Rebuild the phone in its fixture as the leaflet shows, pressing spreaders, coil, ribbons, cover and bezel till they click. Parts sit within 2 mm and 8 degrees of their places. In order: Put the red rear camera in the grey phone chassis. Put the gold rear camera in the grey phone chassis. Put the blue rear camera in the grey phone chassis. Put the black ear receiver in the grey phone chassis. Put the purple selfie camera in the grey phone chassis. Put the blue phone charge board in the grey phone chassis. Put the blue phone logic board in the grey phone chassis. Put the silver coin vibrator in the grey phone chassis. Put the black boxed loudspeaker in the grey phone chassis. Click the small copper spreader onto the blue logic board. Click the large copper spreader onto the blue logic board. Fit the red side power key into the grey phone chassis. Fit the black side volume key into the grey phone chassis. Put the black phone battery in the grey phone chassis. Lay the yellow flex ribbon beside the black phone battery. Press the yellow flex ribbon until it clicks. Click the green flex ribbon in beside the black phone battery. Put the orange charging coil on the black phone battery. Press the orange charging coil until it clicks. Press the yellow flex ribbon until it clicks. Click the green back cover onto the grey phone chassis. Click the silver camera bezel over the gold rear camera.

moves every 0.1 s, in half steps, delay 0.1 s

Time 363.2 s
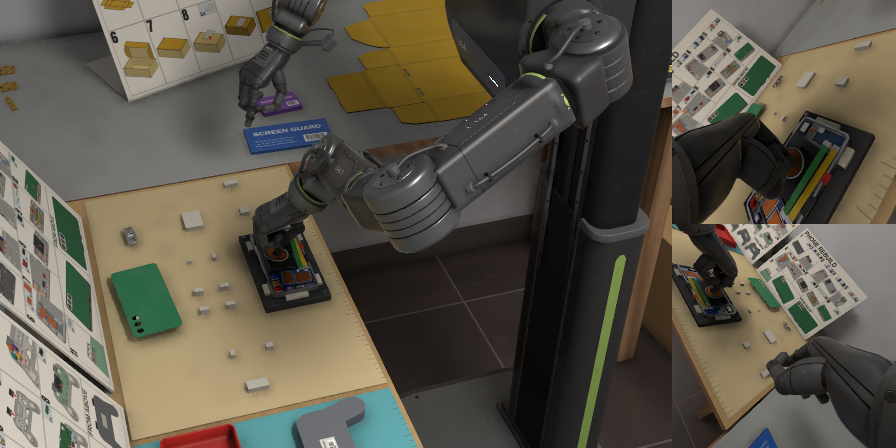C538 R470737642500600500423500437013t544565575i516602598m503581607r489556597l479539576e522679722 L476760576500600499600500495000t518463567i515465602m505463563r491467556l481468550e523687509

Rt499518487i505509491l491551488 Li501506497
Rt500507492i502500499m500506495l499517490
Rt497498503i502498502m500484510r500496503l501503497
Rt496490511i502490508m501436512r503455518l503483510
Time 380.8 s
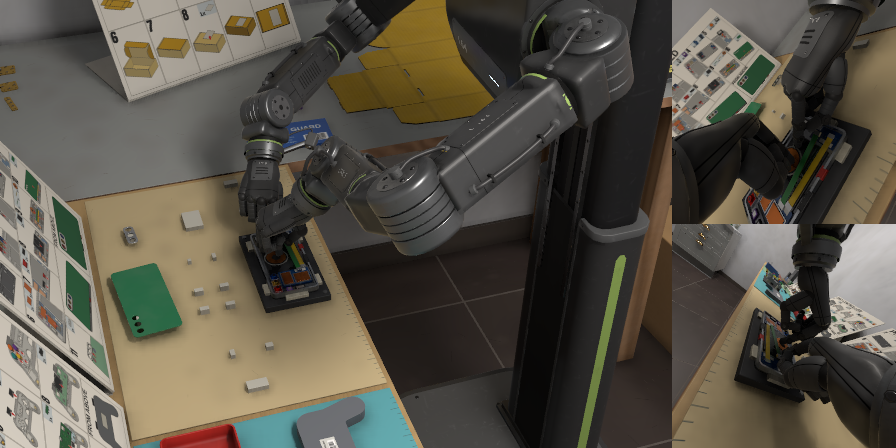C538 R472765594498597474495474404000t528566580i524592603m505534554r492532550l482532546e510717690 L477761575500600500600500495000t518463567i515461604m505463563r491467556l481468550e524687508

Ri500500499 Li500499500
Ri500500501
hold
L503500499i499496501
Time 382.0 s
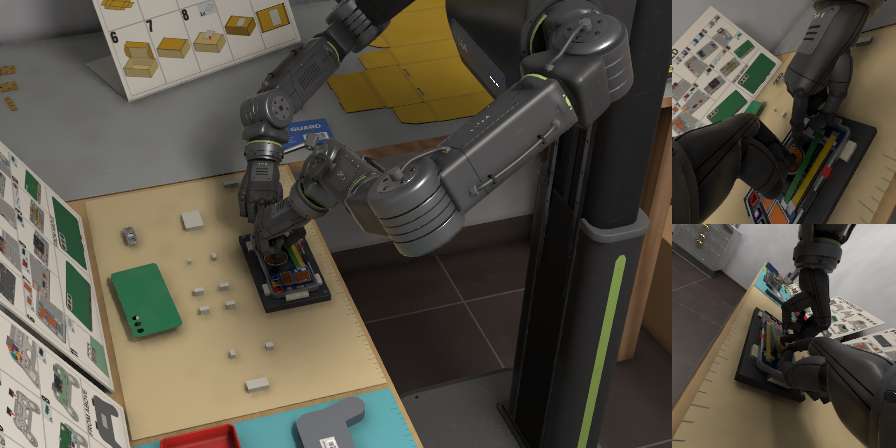C538 R472765594498597474495474404000t528566580i524593602m505534554r492532550l482532546e510717690 L477761574500600499600500495000t518463567i515463603m505463563r491467556l481468550e524687508

L501494498i500501500
Ri500499500 L500492500i500499501
L500492500i499496501
Ri500498500 L502492501
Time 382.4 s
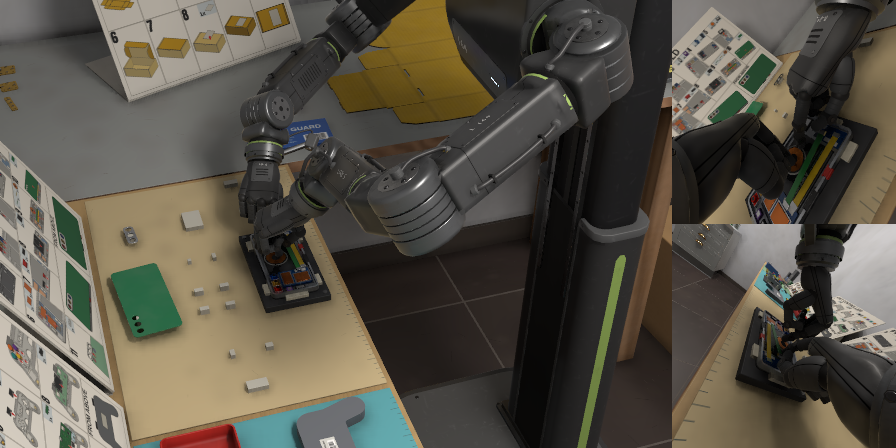C538 R472765594498596474495474404000t528566580i524593601m505534554r492532550l482532546e511717690 L477760574500600499600500495000t518463567i515461604m505463563r491467556l481468550e524687507

L502494501
Ri499498501
Li500499500
Ri499497501
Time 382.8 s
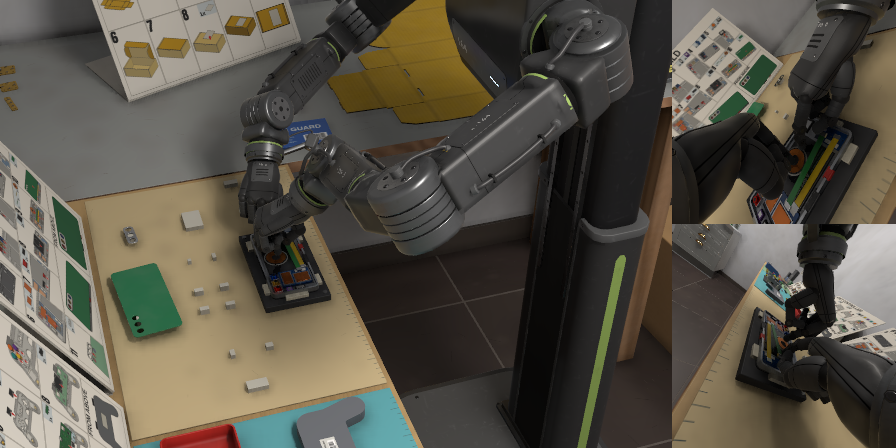C538 R472765594498596474495474404000t528566580i524593602m505534554r492532550l482532546e511717690 L477759575500600500600500495000t518463567i515462604m505463563r491467556l481468550e524686507

Ri500498501 Li500499500
Li500499500
hold
Li500499500
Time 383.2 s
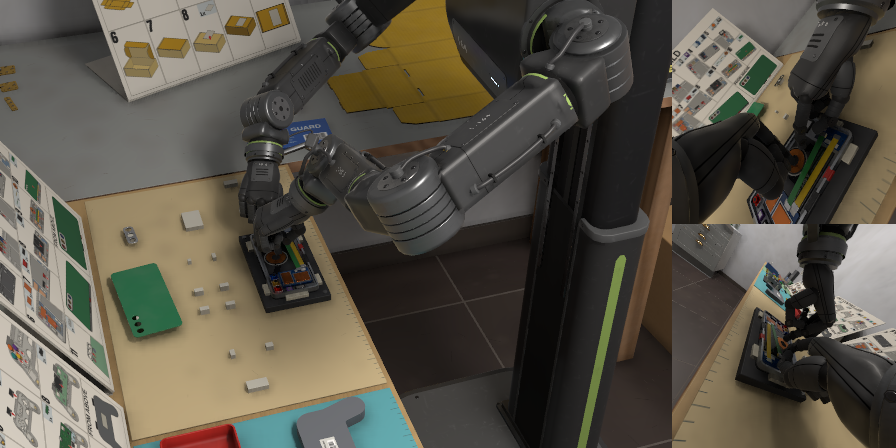C538 R472765594498596474495474404000t528566580i524592602m505534554r492532550l482532546e511717690 L477759575500600499600500495000t518463567i515462604m505463563r491467556l481468550e524686507

hold
L503498499
Li500499500
hold
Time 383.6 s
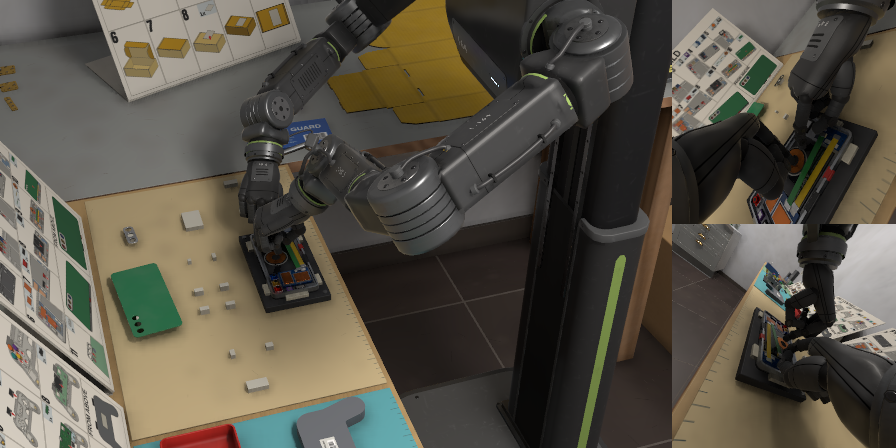C538 R472765594498596474495474404000t528566580i524592602m505534554r492532550l482532546e511717690 L477759575500600499600500495000t518463567i515463604m505463563r491467556l481468550e524686507

Ri501498501
hold
hold
hold
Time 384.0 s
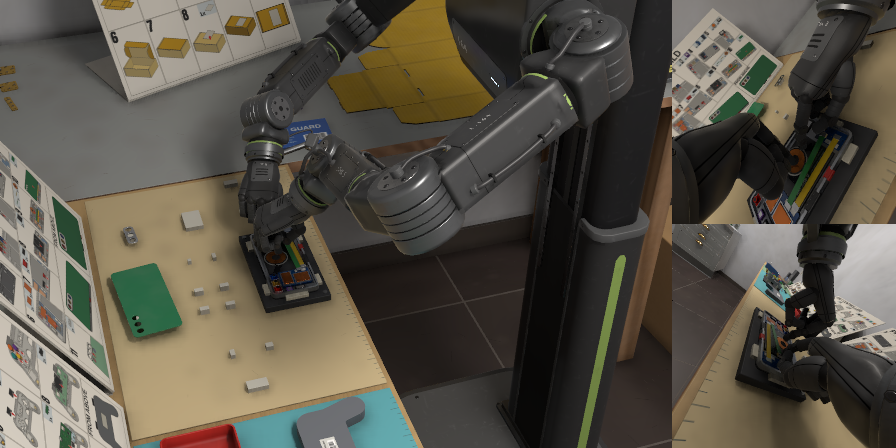C538 R472765594498596474495474404000t528566580i524592602m505534554r492532550l482532546e511717690 L477759575500600499600500495000t518463567i515463604m505463563r491467556l481468550e524686507

R503502499
hold
hold
hold
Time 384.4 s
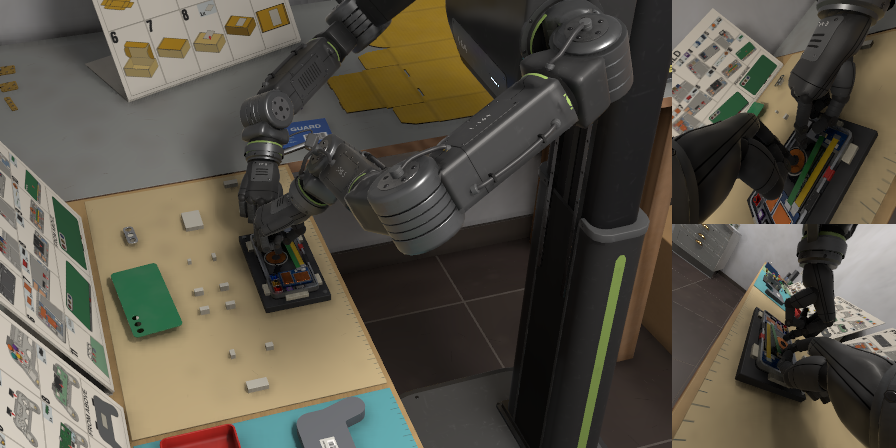C538 R472765594498596474495473404000t528566580i524592602m505534554r492532550l482532546e511717690 L477759575500600499600500495000t518463567i515463604m505463563r491467556l481468550e524686507

hold
R503492499i500498500 L512496489
R504482499 L522492476e514488475
R506474500504496501500 L537492455e528484458
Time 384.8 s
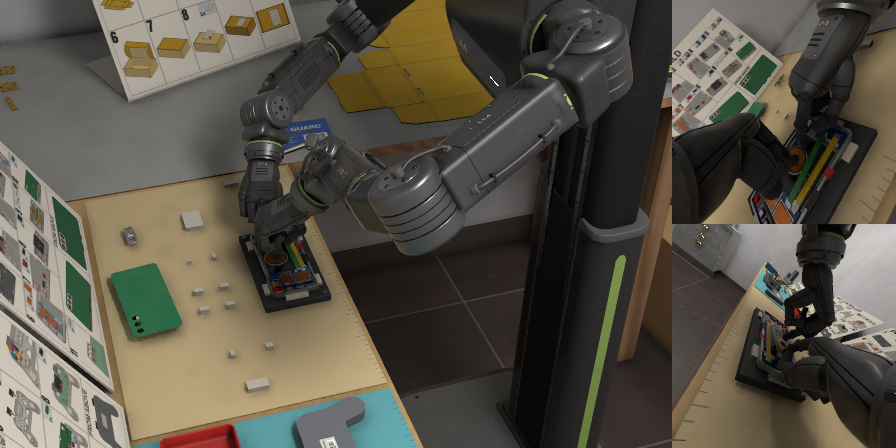C538 R472764594498596474495474404000t528566580i524591602m505534554r492532550l482532546e510717690 L478759573500600499600500495000t518463567i515463604m505463563r491467556l481468550e525686506

R511472499506492500500i500501500 L547496443
R520474498511484499500 L545504445
R525478495515478500500 L537512455
R527480494516476501500i500501500 L524514472
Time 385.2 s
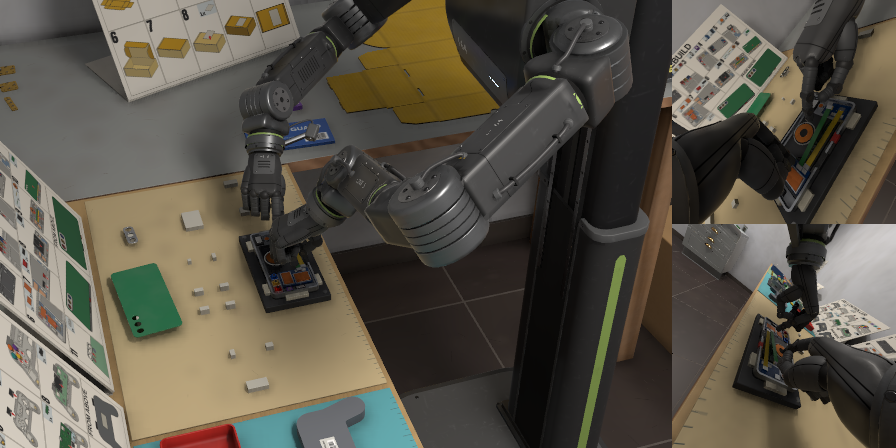C538 R475760594500598479502479402000t528566580i524592602m505534554r492532550l482532546e508715690 L485759564500600500600500495000t518463567i515463604m505463563r491467556l481468550e532684498

R523484495516478501500 L513514485
R518490497511484499500 L507508492
L504504495
L504502495
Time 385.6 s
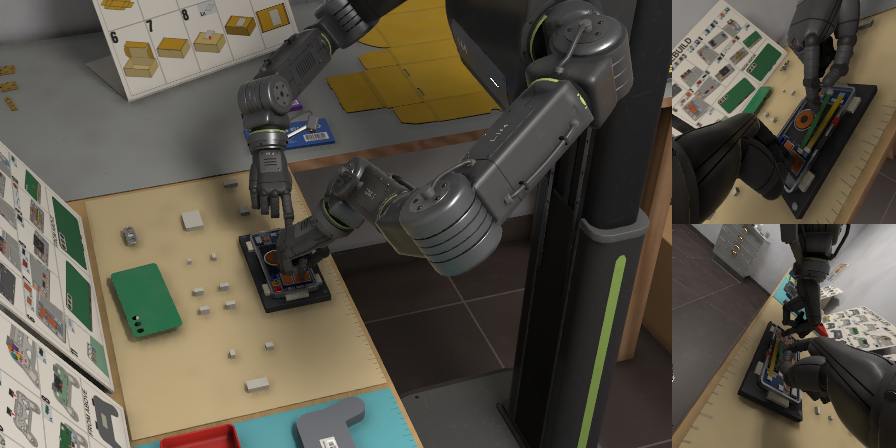C538 R477758594501599486512486402000t528566580i525593602m505534554r492532550l482532546e505714688 L486761562500600500600500495000t518463567i515463604m505463563r491467556l481468550e534685497

L504502495
L504502495
L504502495i499498501
hold
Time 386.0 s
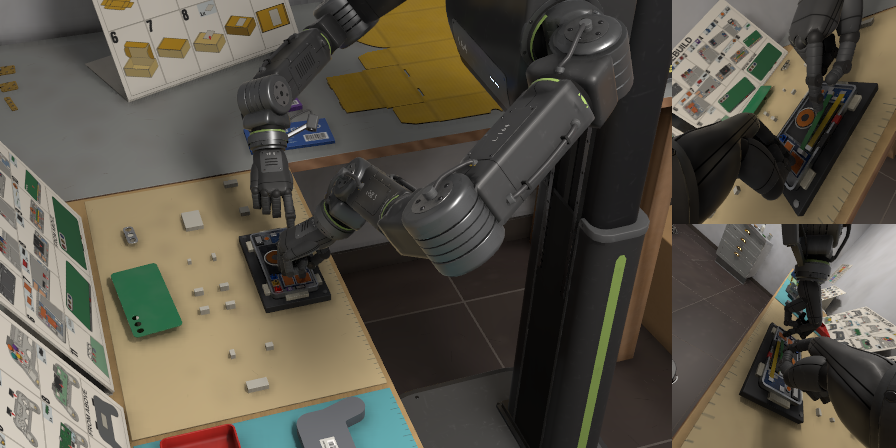C538 R478758594502599486512486402000t528566580i525593602m505534554r492532550l482532546e505714688 L486761562500600500600500495000t518463567i515463604m505463563r491467556l481468550e534685496

Li499498501
L499492496i499497501
L494484494i499496501
L487476489
L483476488i500499500
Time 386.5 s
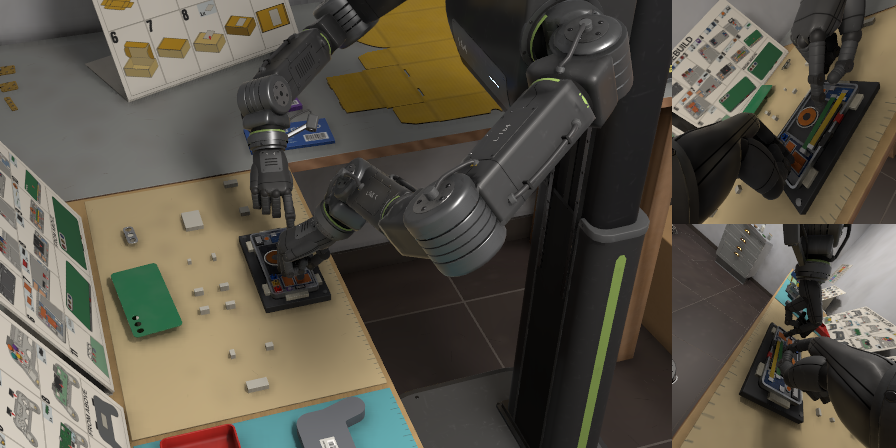C538 R478758594502599486512486402000t528566580i525593602m505534554r492532550l482532546e505714688 L486760561500600500600500495000t518463567i514460604m505463563r491467556l481468550e535684495

R502498501 L486482491
Li500499500
L499494497i500499500
Li500499500e496492501
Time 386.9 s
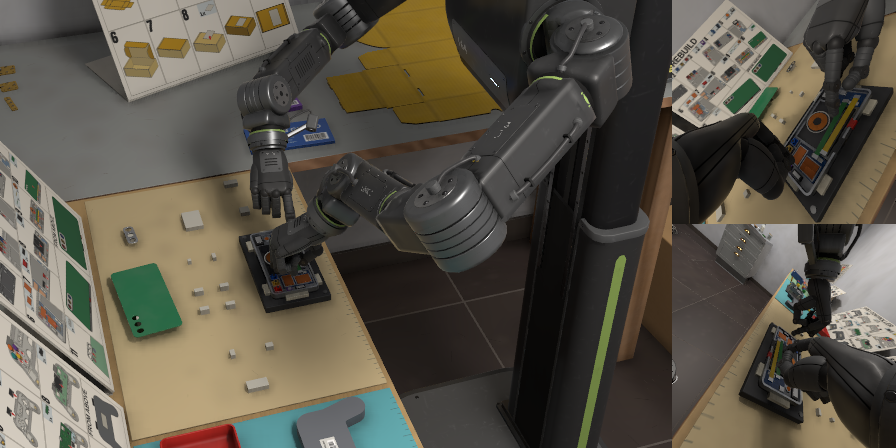C538 R478758594502599486512486402000t528566580i525593602m505534554r492532550l482532546e505714688 L483757559500600500600500495000t518463567i515462604m505463563r491467556l481468550e534682495

Li500499500
Li500499500
hold
Li499498501
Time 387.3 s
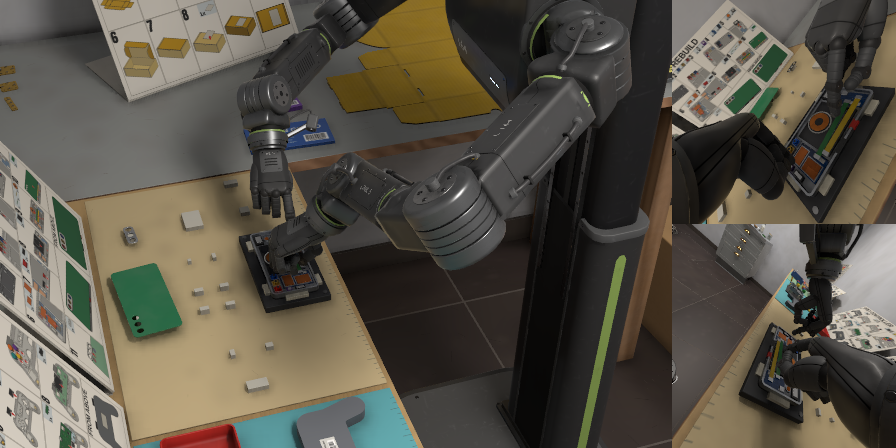C538 R478758594502599486512486402000t528566580i525593602m505534554r492532550l482532546e505714688 L483757559500600500600500495000t518463567i515462604m505463563r491467556l481468550e534681495

R504502499
R506510500 L502500501
R509516499
R507520498
R507518498
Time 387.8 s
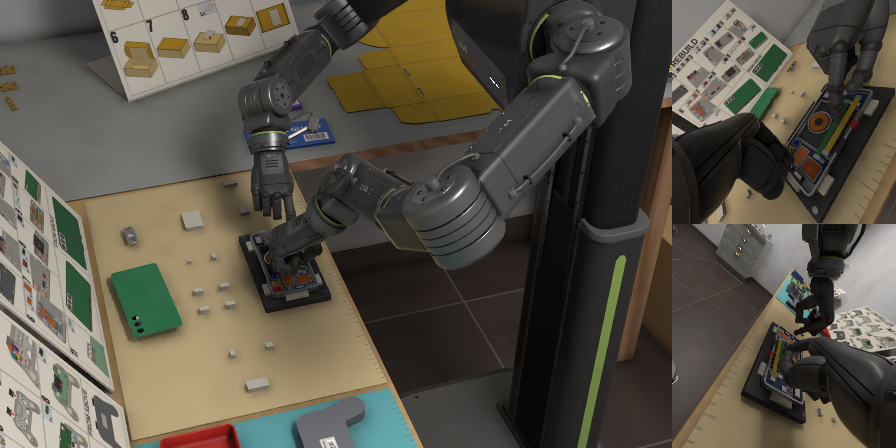C538 R478760594502599486512486402000t528566580i525593602m505534554r492532550l482532546e506714688 L483757559500600500600500495000t518463567i515461604m505463563r491467556l481468550e534681495

R504514499
R503508499
R503504497
R504500495
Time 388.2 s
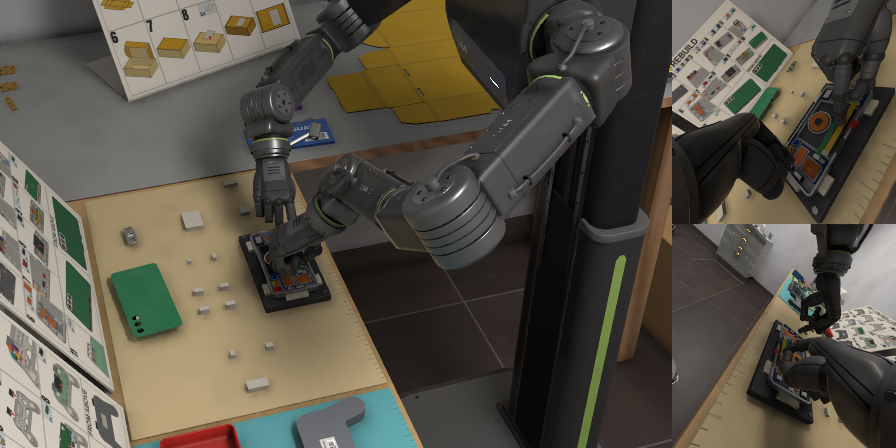C538 R479762593502599486512486402000t528566580i525593602m505534554r492532550l482532546e506715687 L483757559500600500600500495000t518463567i515461604m505463563r491467556l481468550e534681495

R504500493
R502498492
R504498493
R504498493
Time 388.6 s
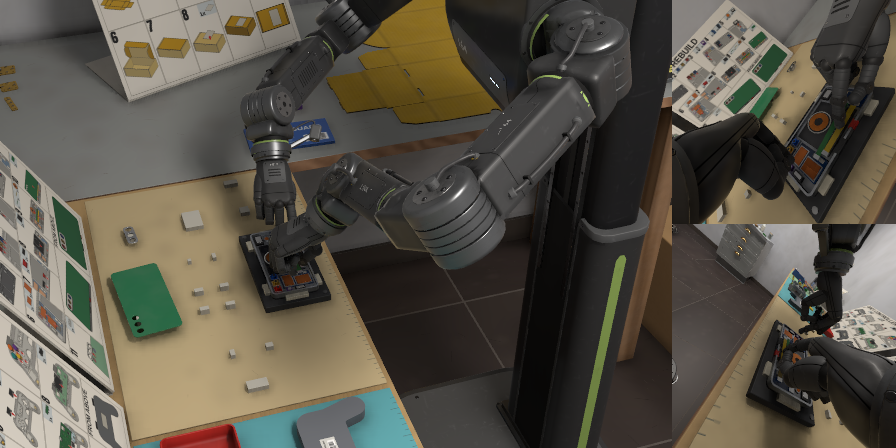C538 R479763592502599486512486402000t528566580i525593602m505534554r492532550l482532546e506716686 L483757559500600500600500495000t518463567i515461604m505463563r491467556l481468550e534681495

hold
hold
hold
hold
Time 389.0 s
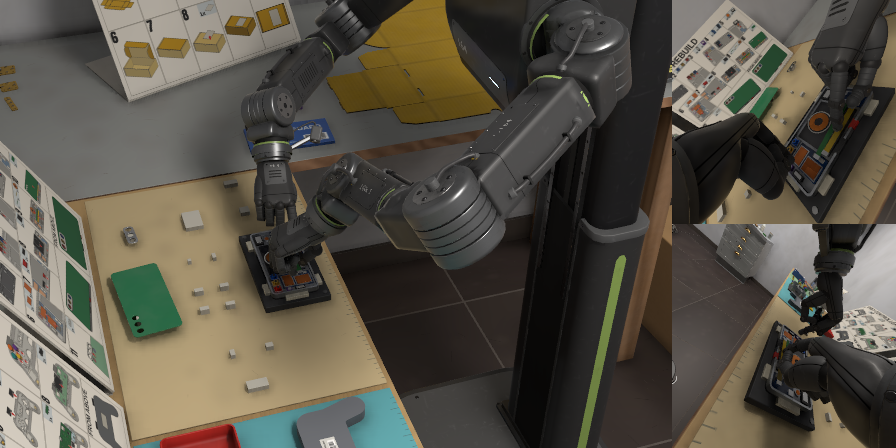C538 R479762591502599486512486402000t528566580i525593602m505534554r492532550l482532546e506716686 L483757559500600500600500495000t518463567i515461604m505463563r491467556l481468550e534681495

R502500501
R502502501
hold
R505500497
hold
R506500495
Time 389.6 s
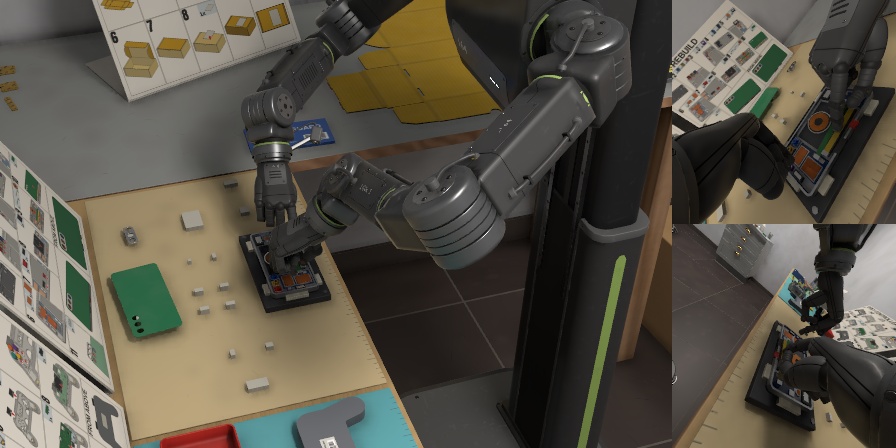C538 R479763591502599486512486402000t528566580i524593602m505534554r492532550l482532546e506716686 L483757559500600500600500495000t518463567i515461604m505463563r491467556l481468550e534681495

hold
Ri500500499
hold
hold
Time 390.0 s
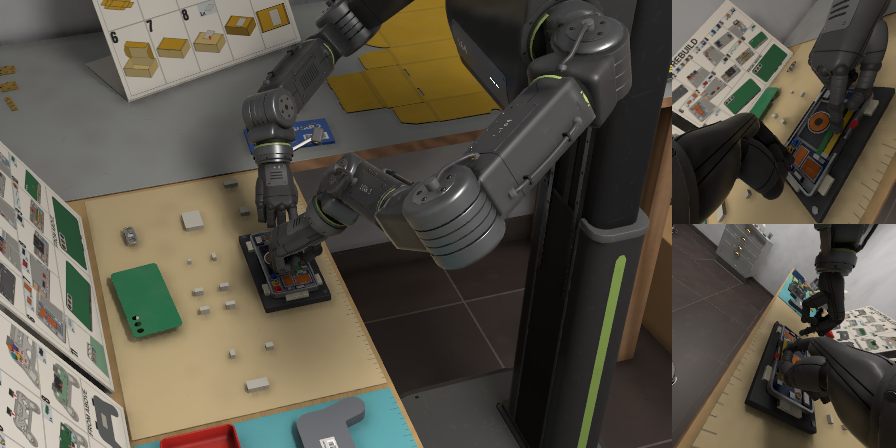C538 R480763591502599486512486402000t528566580i524593601m505534554r492532550l482532546e506716685 L483757559500600500600500495000t518463567i515461604m505463563r491467556l481468550e534681495

R501498498i499499500
R501498496500498500500i499500500
R502498494500496500500i500500501
R502500494
R502500494500496500500
